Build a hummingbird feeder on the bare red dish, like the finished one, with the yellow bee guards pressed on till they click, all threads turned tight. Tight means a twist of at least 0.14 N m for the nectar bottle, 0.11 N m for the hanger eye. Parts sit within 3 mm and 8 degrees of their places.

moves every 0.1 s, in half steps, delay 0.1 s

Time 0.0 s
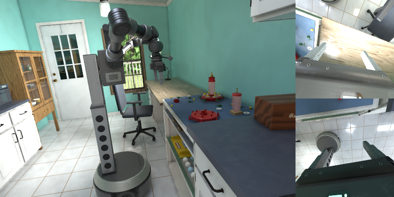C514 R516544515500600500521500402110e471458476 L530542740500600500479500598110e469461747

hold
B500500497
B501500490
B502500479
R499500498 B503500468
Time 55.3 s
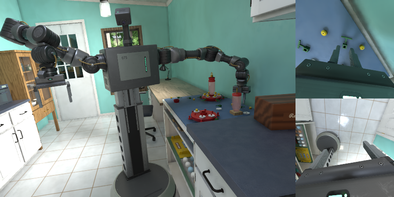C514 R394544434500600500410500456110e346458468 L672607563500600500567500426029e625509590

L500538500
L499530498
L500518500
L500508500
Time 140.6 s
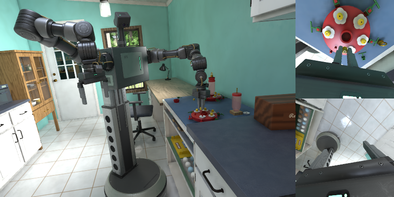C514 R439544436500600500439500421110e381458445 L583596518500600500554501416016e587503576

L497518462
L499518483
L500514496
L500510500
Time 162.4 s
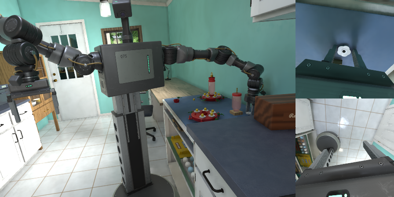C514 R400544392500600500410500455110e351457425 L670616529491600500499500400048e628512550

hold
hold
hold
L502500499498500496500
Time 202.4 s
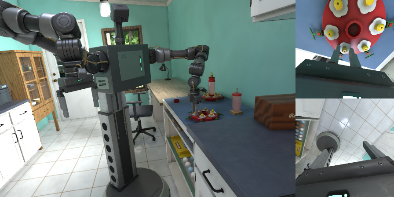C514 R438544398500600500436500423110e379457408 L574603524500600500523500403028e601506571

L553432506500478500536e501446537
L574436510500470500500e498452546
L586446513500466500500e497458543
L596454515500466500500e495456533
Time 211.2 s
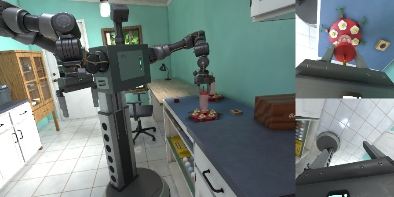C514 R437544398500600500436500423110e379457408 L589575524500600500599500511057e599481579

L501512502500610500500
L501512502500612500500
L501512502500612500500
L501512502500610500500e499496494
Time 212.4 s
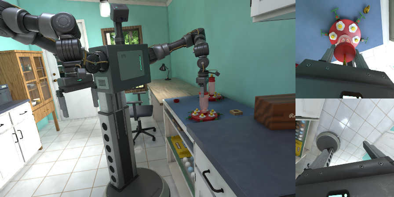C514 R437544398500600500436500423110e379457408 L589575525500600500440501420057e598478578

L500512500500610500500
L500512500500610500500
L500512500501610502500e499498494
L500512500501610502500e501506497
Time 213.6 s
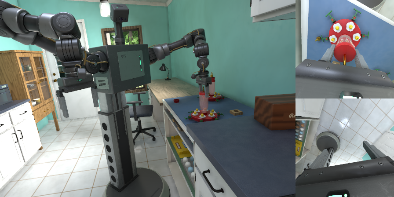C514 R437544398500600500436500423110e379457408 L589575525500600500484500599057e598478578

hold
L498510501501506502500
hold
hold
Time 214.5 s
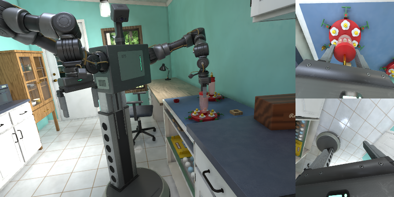C514 R438544398500600500436500423110e379457408 L589576524500600500514500599067e597477578

L501498502501494502500
L501500502501456502500
L502500499500414500500
L500500500500394500500
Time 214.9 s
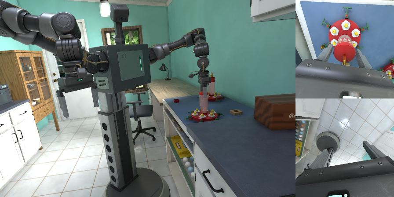C514 R438544398500600500436500423110e379457408 L589575525500600500502500600071e598477578

L500500500500390500500e500502500
L500500500500390500500
L500500500500388500500
L500500500500390500500
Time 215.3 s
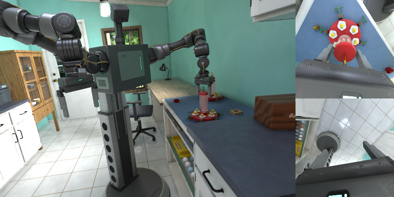C514 R438544398500600500436500423110e379457408 L589575525500600500431500573071e598478578

L500500500500390500500
L501500502500388500500e500502500
L500500500500388500500
L500500500500388500500
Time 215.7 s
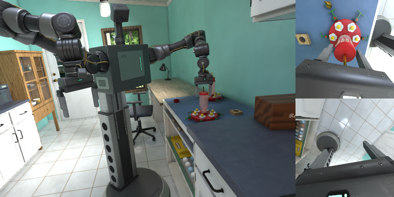C514 R438544398500600500436500423110e379457408 L589575525500600500400500502071e598480579

L500502500500388500500
L500500500500390500500
L500500500500388500500e500506496
L498500501500388500500
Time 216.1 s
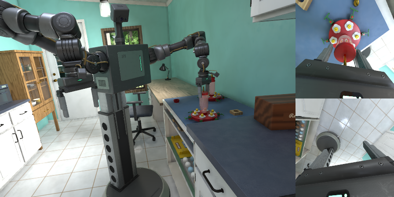C514 R438544398500600500436500423110e379457408 L589575525500600500429500430071e599482580

L498500501500388500500
L500500500500390500500e501502502
L500500500500388500500
L500500500500388500500
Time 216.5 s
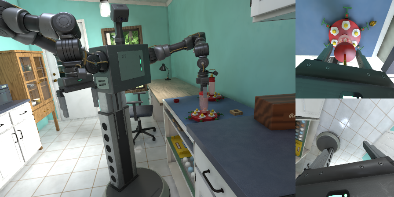C514 R438544398500600500436500423110e379457408 L589575525500600500501500400071e599483580

L500500500501396502500
L500500500501432502500
L501500502500474500500
hold
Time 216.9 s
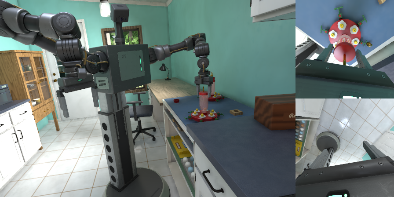C514 R438544398500600500436500423110e379457408 L589575524500600500563500423071e599485580

L500500500500500500476
hold
hold
hold
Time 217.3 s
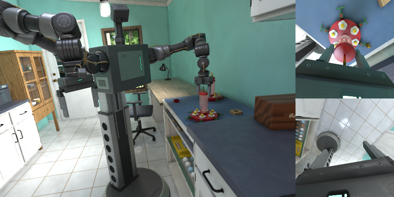C514 R438544398500600500436500423110e379457408 L589575525500600500565500424058e599485580

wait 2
L500506500
L500510500500508500500
L500512500500544500500e500498496
L500512500500584500500e499498494
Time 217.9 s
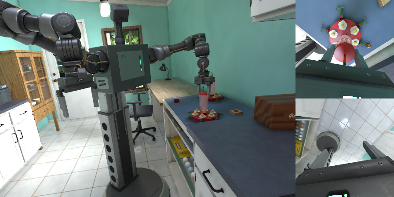C514 R437544398500600500436500423110e379457408 L589575525500600500564500423057e599485580

L500512500500606500500e499500494
L500512500500612500500e499496498
L500512500500612500500
L498512501500612500500
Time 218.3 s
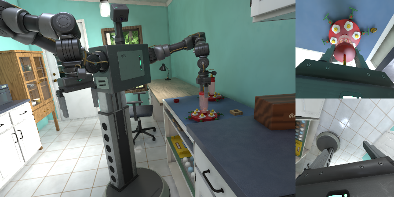C514 R437544398500600500436500423110e379457408 L589576524500600500502500400057e599483580

L499512503500614500500
L499512503500612500500e499500494
L501512502500612500500e499498494
L501512502500612500500e499498492
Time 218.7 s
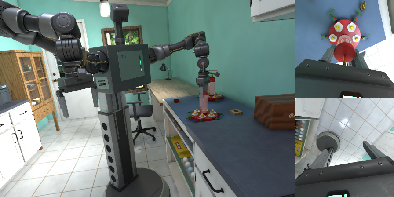C514 R438544398500600500436500423110e379457408 L589576524500600500430500429057e599482579

L501512502500614500500e499496498
L501512502500614500500e498498496
L501512502500612500500e498496496
L501512502500612500500
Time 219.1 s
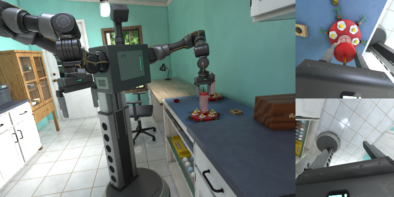C514 R437544398500600500436500423110e379457408 L589576524500600500400500500057e598480579

L501512502500612500500
L501512502500612500500
L501512502500612500500
L501512502500614500500e499496492
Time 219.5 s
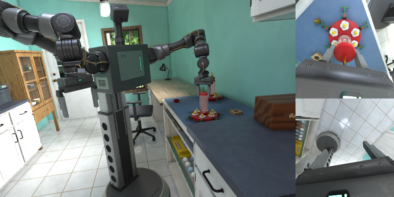C514 R437544398500600500436500423110e379457408 L589576524500600500430500571057e598479578

L501512502500612500500e498494490
L503512501500606500500e499496492
L503512501500568500500
hold
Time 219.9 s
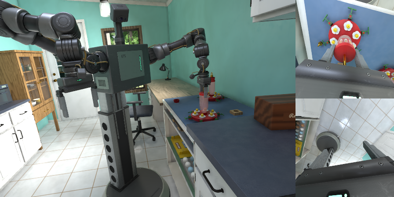C514 R437544398500600500436500423110e379457408 L589576524500600500501500600057e598477577

hold
hold
L503506501
L503500501500502500514
hold
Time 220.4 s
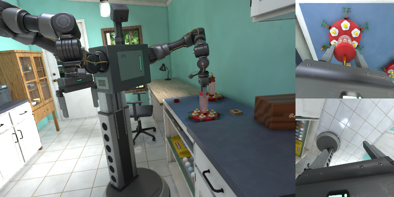C514 R437544398500600500436500423110e379457408 L589576525500600500513500599057e598477577

hold
hold
L498498501500492500500
L498498501500456500500
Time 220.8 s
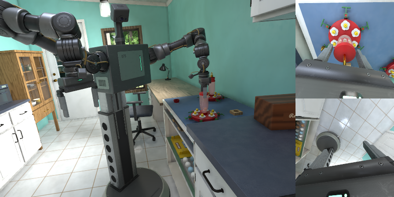C514 R438544398500600500436500423110e379457408 L589576525500600500513500599071e598477578

L500500500500414500500
L500502500500392500500e501508497
L500502500500388500500
L500500500500390500500
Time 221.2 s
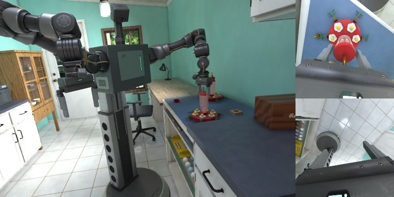C514 R438544398500600500436500423110e379457408 L589576525500600500454500589071e598478578

L500500500500390500500
L500500500500388500500e500504500
L500500500500388500500
L500500500500390500500
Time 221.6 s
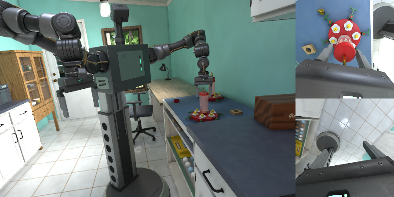C514 R438544398500600500436500423110e379457408 L589576525500600500404500529071e598480579

L500500500500390500500
L501500502500388500500e500502500
L500500500500388500500
L498500501500388500500
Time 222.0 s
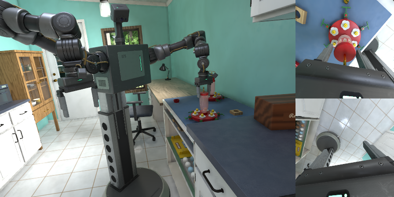C514 R438544398500600500436500423110e379457408 L589576525500600500412500452071e599481579

L500500500500388500500
L500500500500390500500
L500500500500388500500e500506496
L500500500500390500500
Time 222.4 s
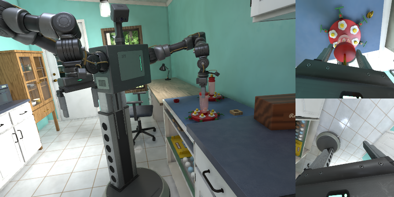C514 R438544398500600500436500423110e379457408 L589576525500600500473500404071e599483580

L500500500500388500500
L500500500500388500500e501502502
L500500500500396500500
L500500500500434500500
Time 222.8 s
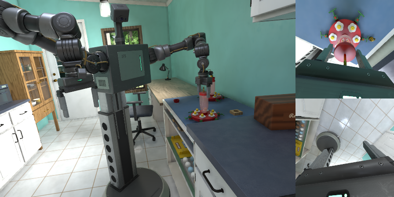C514 R438544398500600500436500423110e379457408 L589576525500600500549500413071e599484580

L498500501501472502500
hold
L500500500500500500476
hold
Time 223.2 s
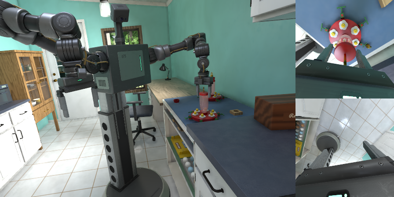C514 R438544398500600500436500423110e379457408 L589576525500600500567500425071e599484580

hold
hold
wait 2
L500508500
L500514500500508500500
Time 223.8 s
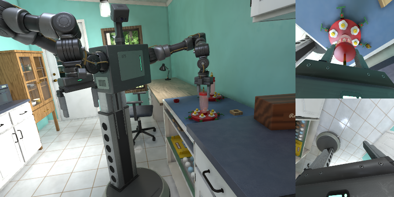C514 R438544398500600500436500423110e379457408 L589576525500600500566500425057e599485580

L500516500500546500500
L500516500500586500500
L501516502500610500500e499502494
L501516502500616500500e499500494
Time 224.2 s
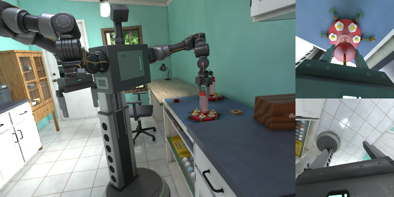C514 R437544398500600500436500423110e379457408 L589576525500600500532500405057e599485580

L500516500500614500500e499500494
L500516500500616500500e499502494
L500516500500616500500e499502494
L500516500500616500500e500500496
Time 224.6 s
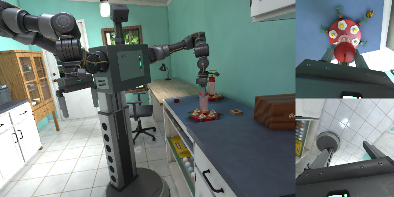C514 R437544398500600500436500423110e379457408 L589576525500600500453500412057e599483579

L500516500500614500500e499500494
L500516500500614500500e499500494
L500516500500614500500e499500494
L500516500500614500500e499500494
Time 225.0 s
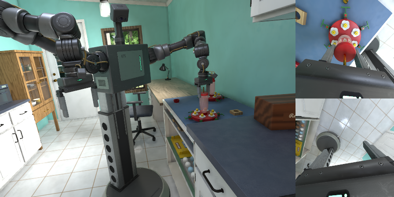C514 R437544398500600500436500423110e379457408 L589576525500600500404500473057e599481579

L500516500500616500500e499500494
L500516500500610500500
L500516500500584500500
L500516500500552500500
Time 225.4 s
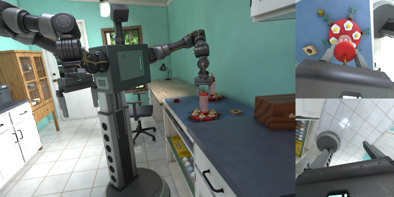C514 R437544398500600500436500423110e379457408 L589576525500600500413500549057e598480578

L500516500500536500500
L500516500500534500500
L500516500500534500500
L500516500500534500500
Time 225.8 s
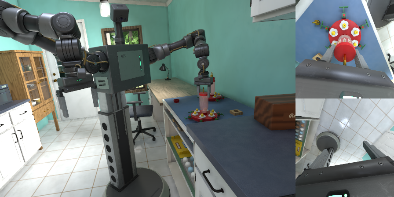C514 R437544398500600500436500423110e379457408 L589577525500600500429500570057e598479578

L500516500500534500500
L500516500500532500500
L500516500500524500500
L502502499500496500500
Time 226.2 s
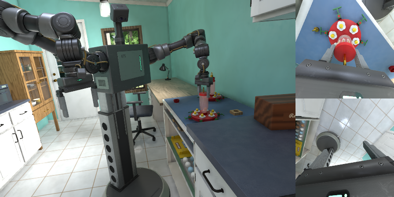C514 R437544398500600500436500423110e379457408 L589577525500600500445500584057e598479578

hold
hold
hold
hold
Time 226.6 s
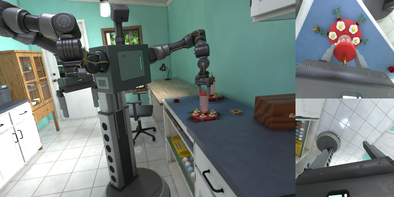C514 R438544398500600500436500423110e379457408 L590577524500600500442500582057e598479578

L501510502500504500500
L499516503502508499500
L499518503502508499500
hold
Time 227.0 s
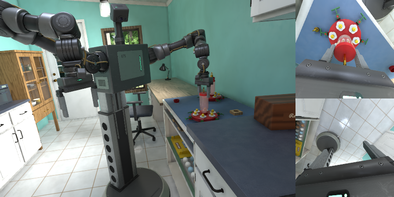C514 R437544398500600500436500423110e379457408 L589577524500600500444500583057e598479578

hold
L499510503
L499502503500500500515
hold
hold
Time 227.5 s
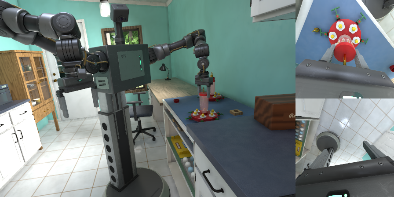C514 R438544398500600500436500423110e379457408 L589577524500600500445500583057e598479578

hold
L498496501
L500478500500502500500
L501456502500500500500
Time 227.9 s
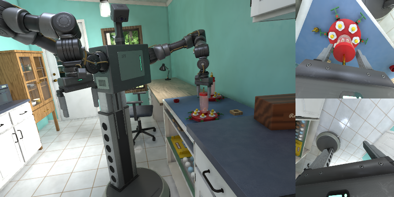C514 R438544398500600500436500423110e379457408 L589577525500600500445500583072e598479578

L500438515500490500500
L499436533500476500500
L501464552500466500500
L501502567500462500500e494502568
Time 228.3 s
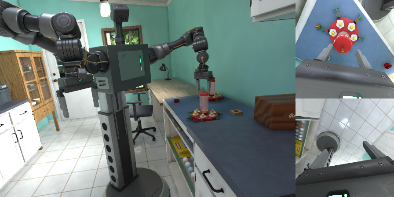C514 R438544398500600500436500423110e380457408 L589566528500600500439500579072e596473584

L503532584501462502500
L503548592501462502500
L501558598500462500500
L500560600500462500500
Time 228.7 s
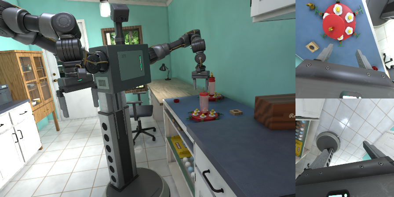C514 R438544398500600500436500423110e379457408 L590570544500600500420500560072e595478600

L500560600500462500500
L500556596502462499500
L498552590502462499500
L495548585500462500500
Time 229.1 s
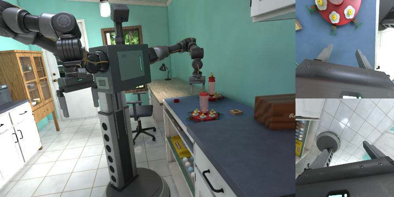C514 R438544398500600500436500423110e379457408 L590582564500600500406500535072e590490620

L492544586500466500500
L485542591500468500500
L472534597500470500500
Re500500500 L460526600502472499500e410550593
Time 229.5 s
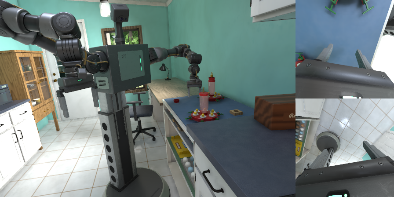C514 R438544398500600500436500423110e379457408 L588592583500600500401500511072e580501638

L453516599502472499500e404532590
L450510600502470499500e399508579
L452510595500466500500e399484570
L452512595500464500500e400468561
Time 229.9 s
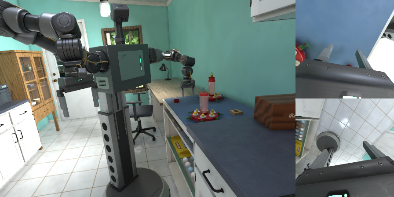C514 R438544398500600500436500423110e379457408 L579596603500600500401500489072e560508657

L452512601502462499500e398464551
L455514602502462499500
L456516595500462500500
L460518585500466500500
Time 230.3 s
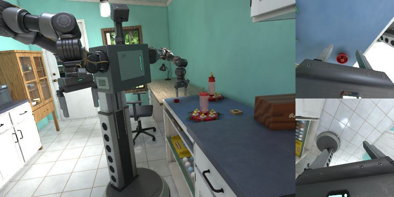C514 R438544398500600500436500423110e379457408 L569598624500600501407500463072e538501668

L467520571500476500500e425502517
L474520555500484500500
L486520532
L494518511
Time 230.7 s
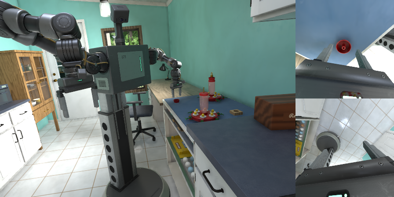C514 R438544398500600500436500423110e379458408 L561602639500600500416500446072e521501672

hold
L502504499
hold
hold
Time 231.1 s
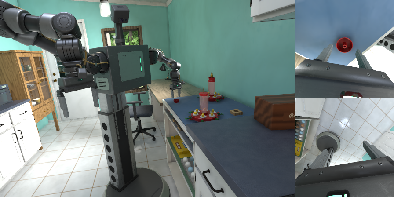C514 R438544398500600500436500423110e379457408 L561605641500600500416500446072e521501672

hold
L502514499
L503530497
L504538498
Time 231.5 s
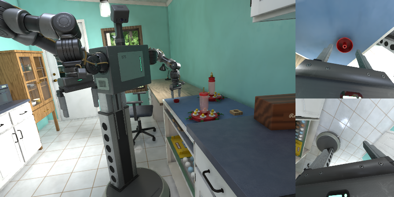C514 R438544398500600500436500423110e379457408 L561606641500600500416500446072e521502672

L502538499
L500530500
L500520500
L500510500
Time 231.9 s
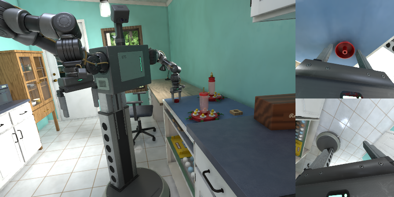C514 R438544398500600500436500423110e379457408 L561613640500600500416500446072e525505671

hold
hold
L500500500500500500481
Le493506503
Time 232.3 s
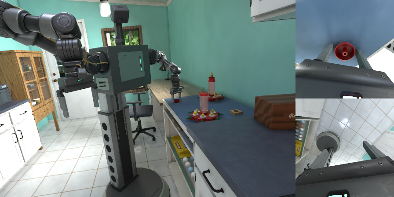C514 R438544398500600500436500423110e379457408 L561615640500600500416500446072e525506671

hold
hold
hold
L499500498500500500496
hold
